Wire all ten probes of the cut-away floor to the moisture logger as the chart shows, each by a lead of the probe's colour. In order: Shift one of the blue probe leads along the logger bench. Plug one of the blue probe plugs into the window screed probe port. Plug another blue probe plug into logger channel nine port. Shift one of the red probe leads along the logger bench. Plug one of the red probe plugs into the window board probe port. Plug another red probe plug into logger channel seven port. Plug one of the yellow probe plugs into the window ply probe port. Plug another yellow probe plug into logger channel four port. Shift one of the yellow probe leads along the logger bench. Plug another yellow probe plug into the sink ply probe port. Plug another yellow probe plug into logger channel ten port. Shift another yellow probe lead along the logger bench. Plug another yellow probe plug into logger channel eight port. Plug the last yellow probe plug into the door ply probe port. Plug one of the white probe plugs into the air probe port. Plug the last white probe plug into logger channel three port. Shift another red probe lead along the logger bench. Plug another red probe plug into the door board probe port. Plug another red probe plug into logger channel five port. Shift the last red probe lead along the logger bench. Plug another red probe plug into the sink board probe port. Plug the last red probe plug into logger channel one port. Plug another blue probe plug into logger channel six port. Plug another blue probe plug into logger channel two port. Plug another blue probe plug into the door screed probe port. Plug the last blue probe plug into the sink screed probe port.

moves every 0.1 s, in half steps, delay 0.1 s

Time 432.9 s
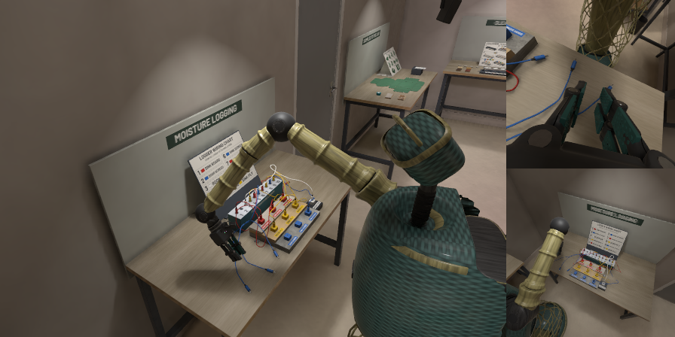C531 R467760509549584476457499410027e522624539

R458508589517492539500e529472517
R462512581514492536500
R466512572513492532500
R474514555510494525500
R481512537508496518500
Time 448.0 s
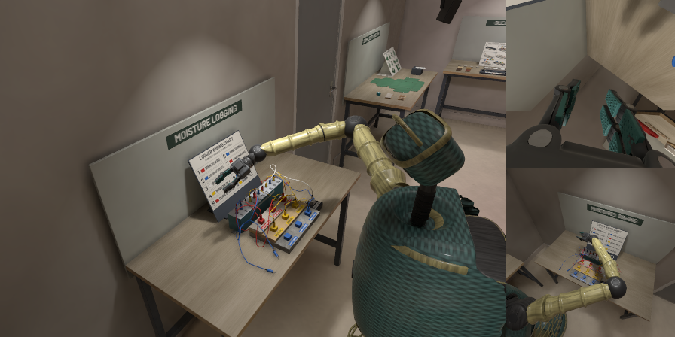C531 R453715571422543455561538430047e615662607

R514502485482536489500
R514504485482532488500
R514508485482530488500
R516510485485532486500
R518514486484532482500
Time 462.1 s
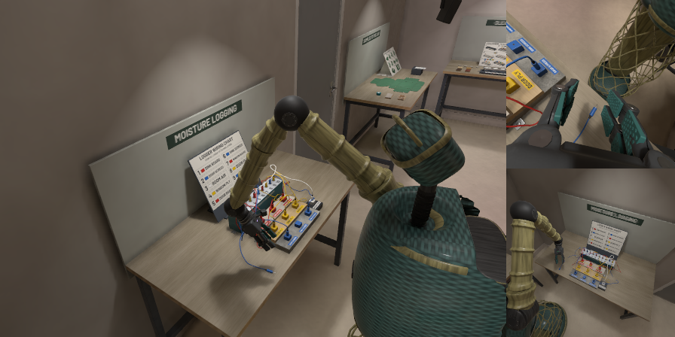C531 R502754511567573488481501402052e520606503

R471570483488532458500
R476570488485530459500
R481564493484528463500
R488552499486524472500
R493540502491518479500
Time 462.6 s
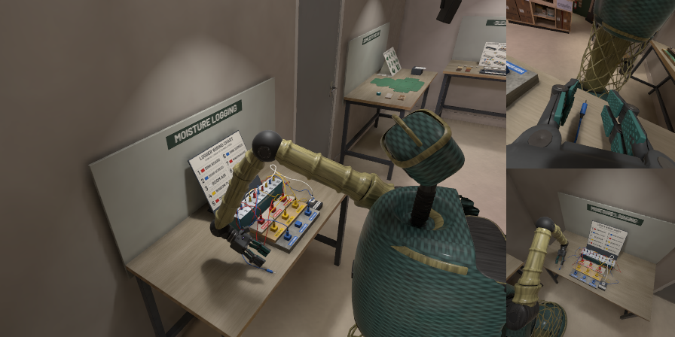C531 R496771507582543462457501410052e504640516

R497524503495512488500
hold
hold
hold
R515514496498498501472
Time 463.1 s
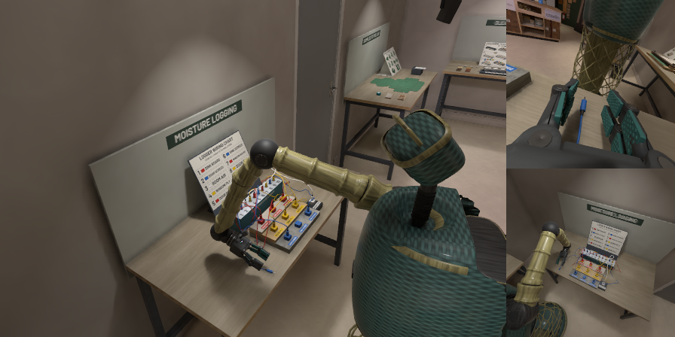C531 R495774508582538456453501412052e503646519

R529530493498496501500
R529536493500494500500
R520532495500496500500
R511526497
R504518499
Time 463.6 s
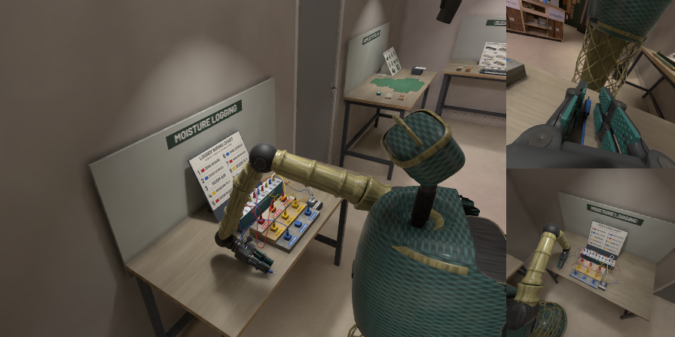C531 R501783506583537458455500410024e501651519

R500508500
R498506500500500502477
hold
R500506500
R497506495500500502500
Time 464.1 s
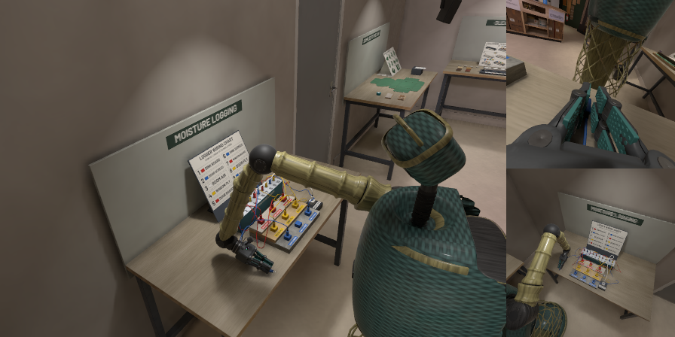C531 R502783506583537459456500410012e501652519

hold
hold
R499484498
R499458498499498504500
R503424503501492506500
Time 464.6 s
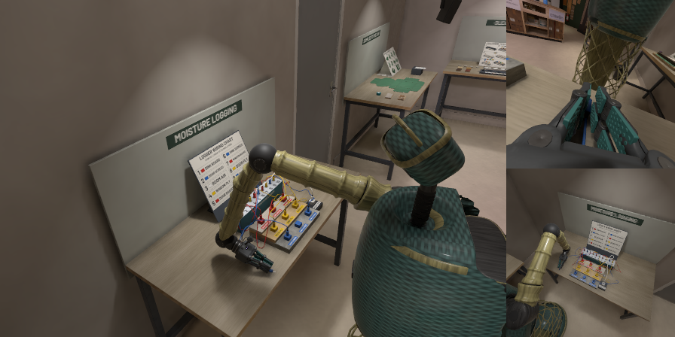C531 R501779506583538459456499410012e502647518

R509404506504484509500
R512398509505480512500
R512398511507476514500
R514400518506476518500
R519402525505476522500
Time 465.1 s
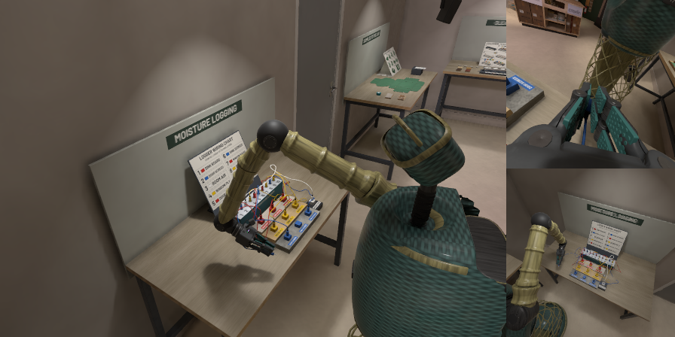C531 R504752509583550477473499404012e513617509

R528412538506478526500
R535424552506478528500
R544440566505480530500
R549458578504482534500
R552474583502484535500
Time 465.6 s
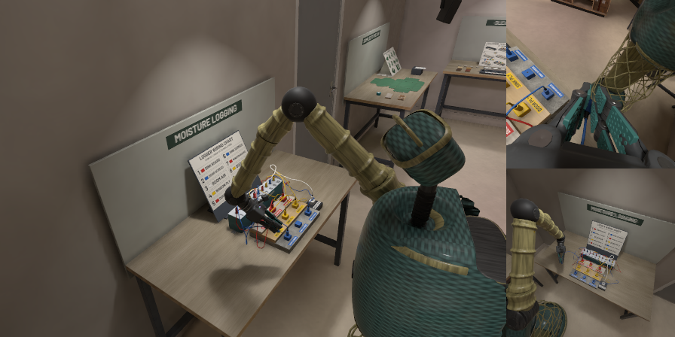C531 R515734524568573494492499400012e537590508

R552484585501484537500
R553494587500484541500
R553500587500486543500
R553510587499488545500
R553520585499488547500
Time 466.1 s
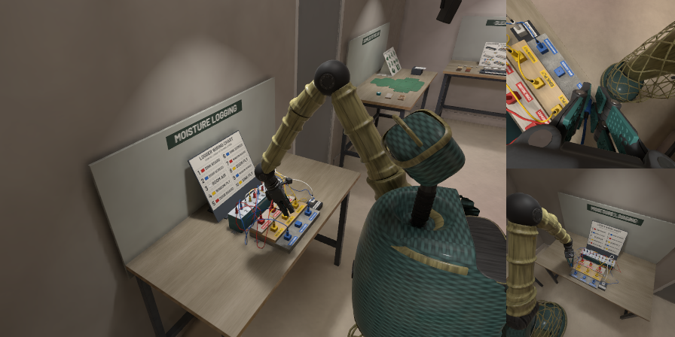C531 R530733548536593501506499400012e566575523

R550532582496490549500
R547542577496492550500
R543558568496492552500
R536568556494494552500e603546620
R525570541495496548500e590560614
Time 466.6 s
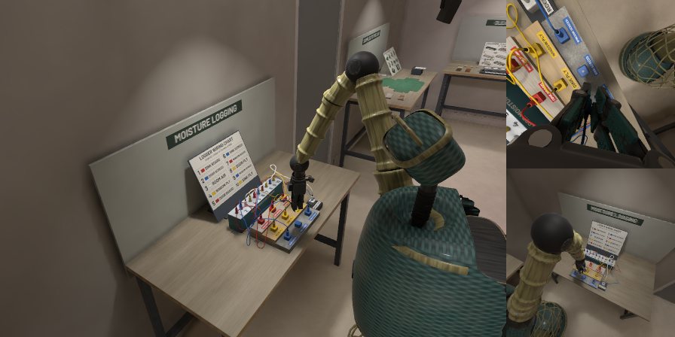C531 R543746566489599497515499401012e598580552

R518566527496496542500e584572611
R513556515496498532500e576572595
R508544508496500524500
R505526503499500514500
R502508500
